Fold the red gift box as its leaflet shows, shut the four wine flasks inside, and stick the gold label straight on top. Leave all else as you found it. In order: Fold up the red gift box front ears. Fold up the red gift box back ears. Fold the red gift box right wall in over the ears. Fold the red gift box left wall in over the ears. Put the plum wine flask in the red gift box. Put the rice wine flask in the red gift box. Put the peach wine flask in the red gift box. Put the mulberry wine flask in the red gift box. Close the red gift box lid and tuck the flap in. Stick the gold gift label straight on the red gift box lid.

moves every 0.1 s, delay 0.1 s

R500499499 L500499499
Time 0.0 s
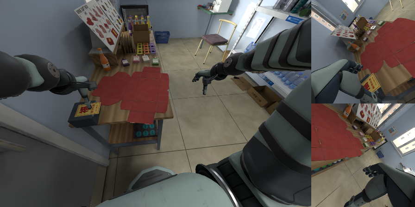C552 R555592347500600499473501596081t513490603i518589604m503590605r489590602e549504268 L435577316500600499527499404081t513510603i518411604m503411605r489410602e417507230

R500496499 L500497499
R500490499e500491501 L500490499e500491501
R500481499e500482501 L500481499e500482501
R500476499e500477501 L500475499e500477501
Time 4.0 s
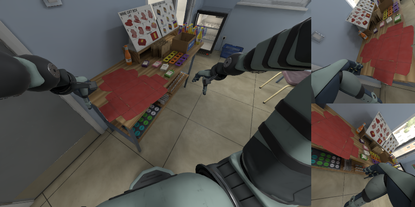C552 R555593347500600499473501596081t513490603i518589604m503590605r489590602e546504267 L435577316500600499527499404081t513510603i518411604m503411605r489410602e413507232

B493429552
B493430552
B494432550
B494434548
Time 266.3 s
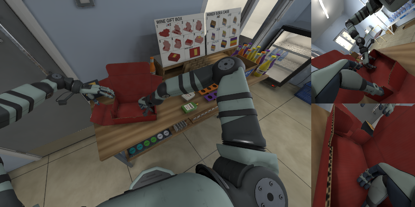C552 R480640346498600501427498568053t490479594i518546605m504544605r490546602e555550318 L429610340534594504407534488081t522502606i518410604m504404605r489404600e393555268

Ri500506502 L499500499t493506498
R502510499 L494502498502500500500
R502512499i500507502 L486505496504501499500
L473509493507501499500
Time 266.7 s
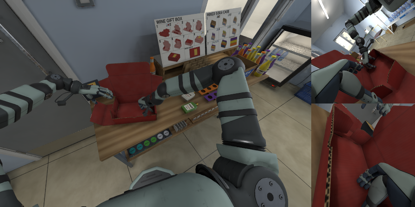C552 R480640346498600501427498569052t490479594i518544605m504543604r490546602e555551318 L427610340534594506407534489081t513510603i518412605m504410605r489409602e393555267

Ri500507503 L464514491509501500500
Ri500508503 L465524492508501501500
Ri501510503 L474533494506500502500
Ri502513503 L488536498
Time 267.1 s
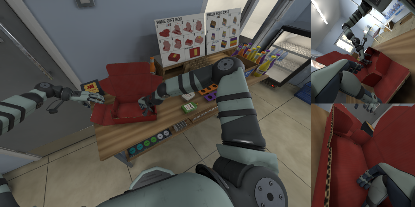C552 R480640347498600501427498569051t490479594i517543605m504543605r490546602e555551319 L415616337534593515407535494081t513510603i518412605m504410605r489409602e388560264

L502531501500500499500
Ri502512502 L512514502498501495500
Ri502512502 L516497503496501493500
Ri502513502 L516488502496501493500
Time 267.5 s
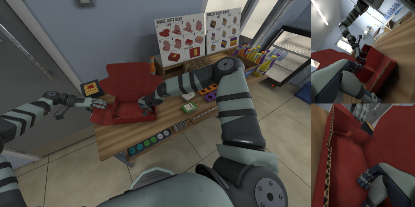C552 R480641346498600501427498569052t490479594i518544604m504543604r490546602e555551318 L415627337538591516408539495081t513510603i518412605m504410605r489409602e388568265

Ri502515504 L515487501497501493500
Ri501511503 L516487500497500492500
Ri499506503 L518488500496500491500
Ri499503502 L521491500496501489500
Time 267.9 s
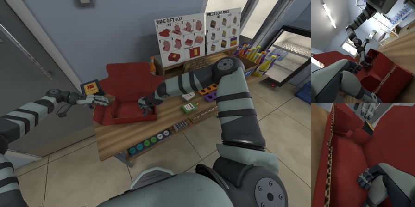C552 R480641347498600501427498568053t490479594i518545604m504543604r490546602e555551318 L422622337547587511413548493081t512510603i518412605m504410605r489409602e388570266

Ri498499501 L522495499496501488500
Ri499499501 L521499499498500487500
L520502498500500487500
Ri501503502 L518507497502500488500
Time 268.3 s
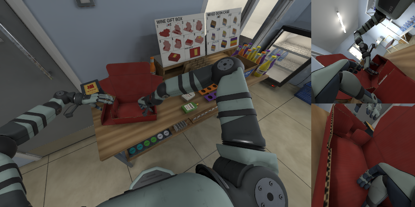C552 R480641346498600501427497569051t490479594i516542604m504542604r490546602e555551318 L431620337562578507422562491081t512511603i518412605m504410605r489409602e388576266

Ri503507503 L516510497502500490500t501499501
Ri504511503 L513511497501500493500t502499501
Ri504508501 L511510498500500495500
L507508498
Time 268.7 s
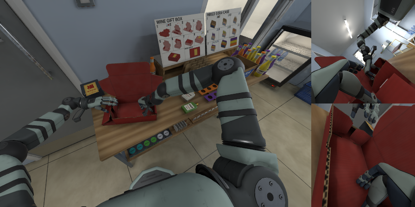C552 R480640347498600501427497569051t490479594i518542606m504544605r490546602e555551318 L436623335571570508431572493081t512512603i518412605m504410605r489409602e388584265

Ri501509502 L505504498t502498501
Ri499509502 L507494493500500504500
Ri497509502 L511486489499500508500
Ri497509502 L516485490499500509500t501498501
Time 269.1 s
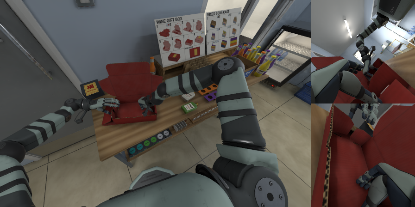C552 R480640347498600501427498569051t490479594i518542605m504543604r490546602e555551318 L439624334571570508430571493081t513511603i518412605m504410605r489409602e387584264

Ri497509502 L521492494499500509500
L525498499499500508500
Ri500509502 L524501502499500507500
Ri503508502 L517502502499500505500t499501500
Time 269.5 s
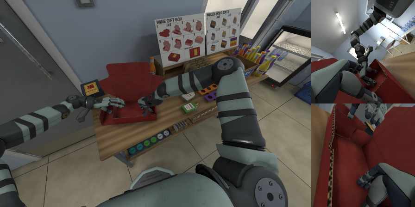C552 R480640346498600501427498568051t490479594i516542605m504543605r490546602e555551319 L447620331560579507421561492081t514509604i518412605m504410605r489409602e387570265

Ri504508502 L505501502499500504500
Ri504508502 L487500504
Ri505508502 L474498510
Ri504508502 L475499519
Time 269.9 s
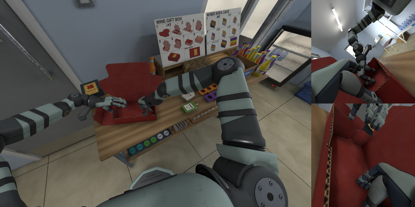C552 R480640347498600501427497569051t490479594i518542606m504543605r490546602e555551318 L446621333557582506418557491081t513510603i518412605m504410605r489409602e388567266

Ri502508502 L484500527
Ri499509502 L496501530
Ri498509502 L506501527
Ri497509502 L517500517
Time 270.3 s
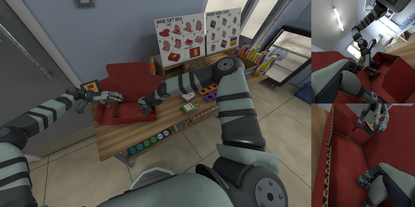C552 R480640347498600501427497569051t490479594i518542605m504543605r490546602e555551318 L441621343557582506418557491081t513510603i518412605m504410605r489409602e393574271

Ri497509502 L522500509
Ri497509502 L517500503
Ri499509502 L507496500
Ri501509502 L496483495500499503500
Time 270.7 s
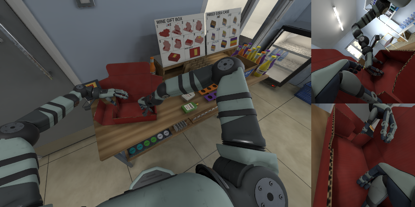C552 R480640346498600501427497568051t490479594i516542605m504543605r490546602e555551318 L447621347557582506418557491081t513511603i518412605m504410605r489409602e398576276

Ri504508502 L486473491500499506500
L473473486499500508500
Ri505508502 L464482484499500509500
L463489486499500508500
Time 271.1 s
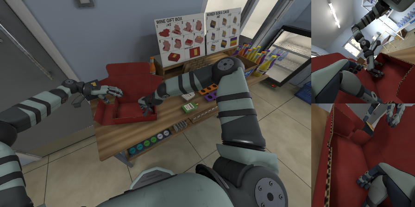C552 R480641347498600501427497569051t490479594i518542605m504543604r490546602e555551318 L439612343549587506414549490081t513511603i518412605m504410605r489409602e393566272

Ri503508502 L469495490499500507500
Ri500509502 L482499495
Ri498509502
Ri497509502 L500500500
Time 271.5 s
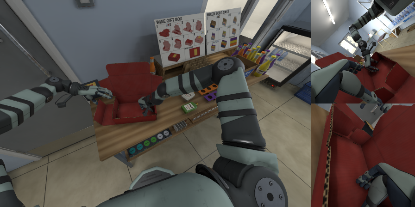C552 R480641347498600502427497569051t490479594i518542605m504543604r490546602e555551318 L428610339542590505410543490081t513511603i518412605m504410605r489409602e391560267

Ri497509502
Ri497509502 L499501500
R505513499i499509502 L489504498
R505514499i501509502 L479509497500500499500
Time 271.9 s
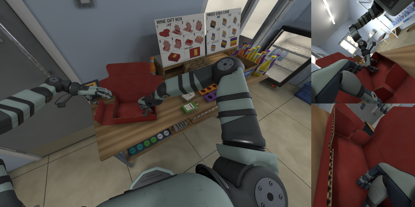C552 R480640346498600501427498568051t490479594i516542605m504543605r490546602e555551319 L428610339542590505410543490081t513511603i518412605m504410605r489409602e391560267

Ri503508502 L473520497500500496500
Ri504508502 L474532498500500493500
Ri504508502 L485541499501500491500
Ri505508502 L499542500501500490500e505544506
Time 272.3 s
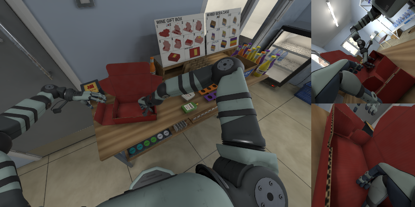C552 R480641347498600502427497569050t490479594i518541605m504542604r490546602e555551319 L417620338549587506413549490081t513511603i518412605m504410605r489409602e389570267

Ri503508502 L509534501501500493500e507532506
Ri501509502 L513523502501500496500e507520505
Ri499509502 L514514502e505510504
Ri498509502e499510503 L512508501500500499500e503504503
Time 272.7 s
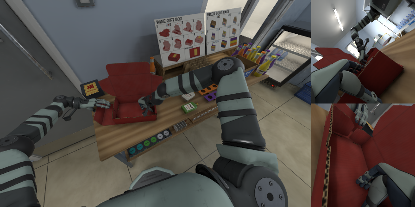C552 R480641347498600502427497569050t490479594i518540605m504542604r490546602e555551318 L421632338557582507418557491081t513511603i518412605m504410605r489409602e391584269

Ri497509502 L511503501
Ri497509502 L510501502
L508500501
Ri500509502 L506499501
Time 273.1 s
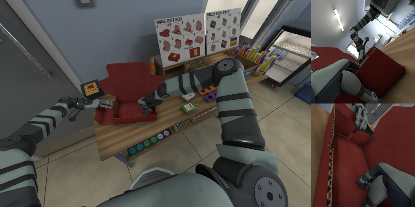C552 R480641346498600501427497568050t490479593i516541605m504542604r490546602e556552319 L425634339557582507419558491081t513511603i518412605m504410605r489409602e392585270

Ri502509502 L504496501
Ri504508502 L503493501
L504489500
Ri504508502 L505486500
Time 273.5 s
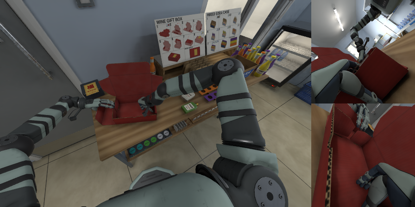C552 R480641347498600502427497569050t490479593i517540605m504542604r490546602e556552319 L426632339557582507419557491081t513512603i518412605m504410605r489410602e391583269

Ri504508502 L506483501
Ri502508502 L508482501t499497501
Ri500509502 L510482501t499495502
Ri498509502 L507485501500500499500
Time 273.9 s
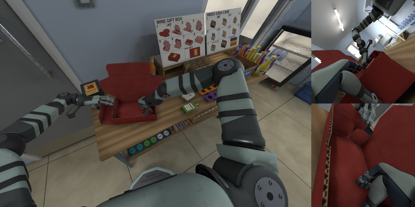C552 R480641347498600502427497569050t490479593i518540605m504542604r490546602e556552319 L428625339557582507419557491081t512514602i518412605m504410605r489410602e390578268

Ri498509502 L495494499501500495500t500494502
Ri497509502 L484502498501500492500
L485505498500500493500t501497501
Lt501499500
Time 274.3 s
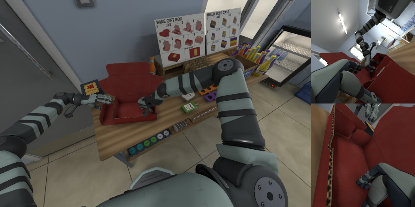C552 R480641346498600501427497568050t490479593i516540605m504542604r490546602e555552319 L425623339563577508423563492081t512508604i518412605m504410605r489410602e389581268

Ri501509502 Lt501502500
Ri503508502
Lt500502500
Ri504508502
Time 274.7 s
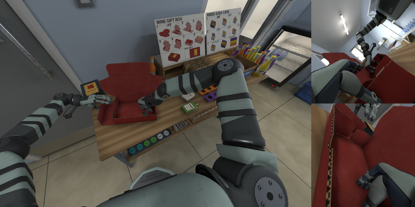C552 R480641347498600502427497569050t490479593i517540605m504542604r490546602e555552319 L425623339564577507424564492081t513510603i518412605m504410605r489410602e389583267

Ri504508502
L498504500500500501500
Ri502508502 L492513499500500503500
Ri500509502 L491520498499500505500
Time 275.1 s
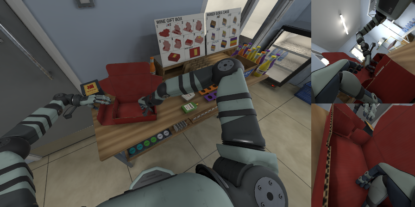C552 R480641347498600502427497569050t490479593i519540605m504542604r490546602e555552319 L424624339563577507423564492081t513511603i518412605m504410605r489410602e390583267

Ri498509502 L496522499499500505500
Ri498509502 L502519501500500504500
Ri497509502 L504514501500500503500
L506507501500500503500
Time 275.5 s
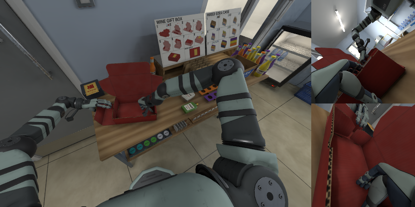C552 R480641346498600501427497568050t490479593i517540605m504542604r490546602e556552319 L422633339558581507420559491081t513510603i518412605m504410605r489410602e392586269

L509503501
Ri501509502 L510500501
Ri503508502 L510500501
L507500501
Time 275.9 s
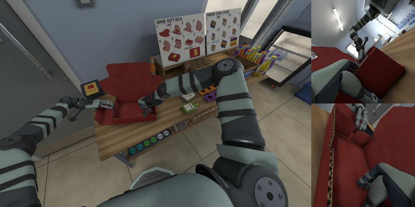C552 R480641346498600501427497568050t490479593i516540604m504542604r490546602e555552319 L425634339557582507418557491081t513510603i518412605m504410605r489410602e392585270

Ri504508502 L504500501
Ri504508502
hold
R504513497i502508502 Lt500497501
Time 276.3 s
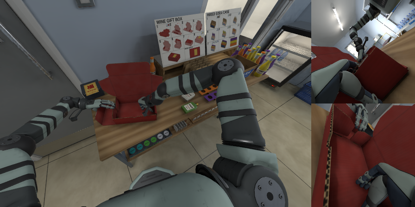C552 R480641347498600502427497569049t490479593i518539604m504542604r490546602e555552319 L426634339556582507418557491081t513513602i518412605m504410605r489410602e392584270

Ri500509502 L503500500
Ri498509502 L505500501t499496502
L505498501
Ri497509502 L505495500t499494502
L504492500t499492503
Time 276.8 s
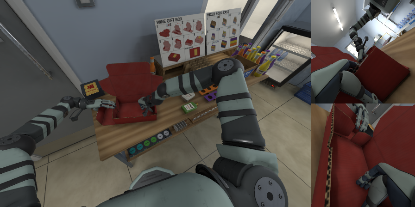C552 R480641347498600502427498569049t490479593i517539604m504542604r490546602e556552319 L427634339556582507418557491081t513515602i518412605m504410605r489410602e392584270

Ri499509502 L504490501t500491503
Ri501509502 L506488501t500491503
Ri503508502 L507485501t500491503
L509483501t500490503
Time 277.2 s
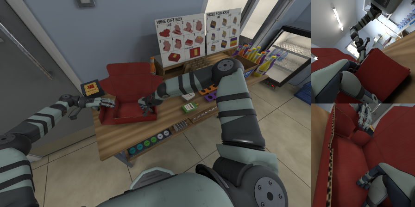C552 R480641347498600501427498568049t490479593i516539604m504542604r490546602e556552319 L428630339556582507418557491081t513514602i518412605m504410605r489410602e391581269

Ri504508502 L510484501t500489504
Ri504508502 L504488500500500497500t500488504
L491494499501501492500
Ri501509502 L486500498501500491500t499489503
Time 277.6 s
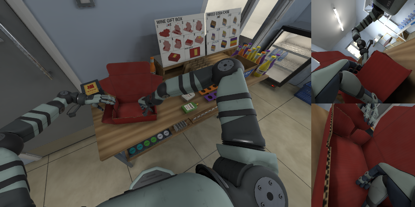C552 R480641347498600502427497569049t490479593i518539604m504542604r490546602e556552319 L429624339557582507419557491081t513512603i518412605m504410605r489410602e390577268

Ri499509502 L491502498500500494500
Ri498509502 L498500499500500498500t500497501
Ri498509502 Lt500499500
Ri497509502 Lt500501500
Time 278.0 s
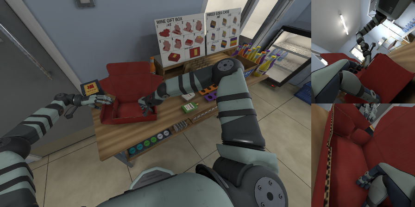C552 R480641347498600502427498569049t490479593i517539604m504542604r490546602e556552319 L426623339564577507424564492080t512504605i518412605m504410605r489410602e390583268

Lt501507498i500497499
Ri499509502 Lt499511496i500492497m500496498r500499499
Ri502509503 Lt501517492i500483490m500491494r500493496
Ri503508503 Lt500519489i500483489m500483489r500487492
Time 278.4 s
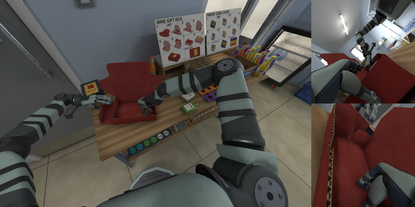C552 R480641346498600501427498568049t490479593i516539604m504542604r490546602e555552319 L426623339564577507424564492081t512510603i518409604m504409605r489410602e390583268

Lt500516488i500485489m500483488r500486491
Ri504508502 Li500491492m500489491r500486490
Ri504508502 Li500494494m500495495
Ri503508502 Lt500502498i500496495m500498498r500495495
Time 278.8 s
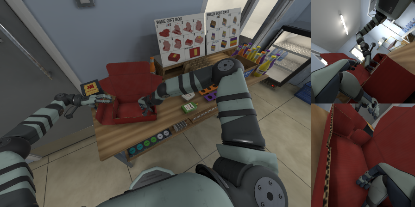C552 R480641347498600501427497569049t490479593i518539604m504542604r490546602e555552319 L426623339564577507424564492081t512529591i517394595m504391593r489394592e390583268

Ri501509501 Li500496495r500498498
Ri499509501 L501503500500500499500i500497496
Ri498510501 L503509500500500497500i500501499
Ri497516504 L505515500501500495500i500501499
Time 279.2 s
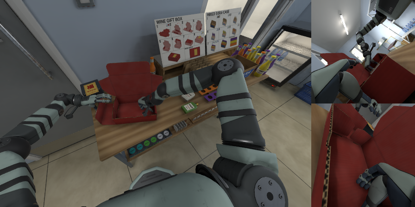C552 R480641347498600502427497569051t490479593i518541603m504542603r490546602e555552319 L426624339564576507424565492081t512531589i517391593m504390591r489389588e390584268

Ri496513504 L506517500501500494500i500500499
Ri498507503 L508514501501500495500i501495495
Ri500503503 L512507502i501495495
Ri502499501 L513500502500500499500i501495495
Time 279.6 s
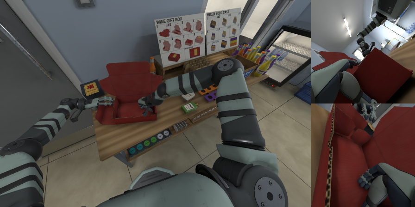C552 R480641347498600502427498568052t490479593i516544603m504542603r490546602e555552319 L428630339570571508429570492081t512531589i517394595m504390591r489389588e393591269

Ri502497501 L512495501t499500500i500498497
Ri502499501 L511491501500500499500i500497496
Ri503500501 L512485501i500498497
Ri504506503 L514482501500501498500t498499500i500500498
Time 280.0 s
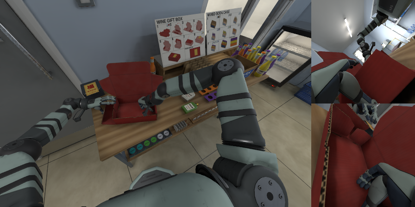C552 R480641347498600502428497569050t490479593i517540603m504541604r490546602e556552319 L432628339570571509430571492081t513532589i517392594m504390591r489389588e392590268

Ri504513504 L517481501500501497500i500498496
Ri502519505 L519482501500501496500
Ri499517504 L519484502501500494500t499499501
Ri498518504 L519487502501500493500
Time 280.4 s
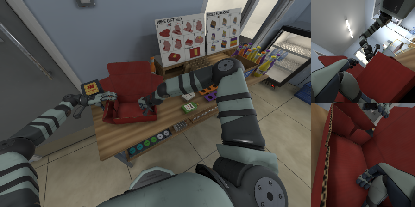C552 R480641347498600502427497569051t490479593i519541604m504543604r490546602e556552319 L436620340572569508431572492081t512532588i517391591m504390591r489389588e391586268

Ri497518504 L519490502501501492500
Ri495519504 L518493502500501493500
Ri497519504 L516496502500500494500
Ri499520504 L512497502500500496500t501500500
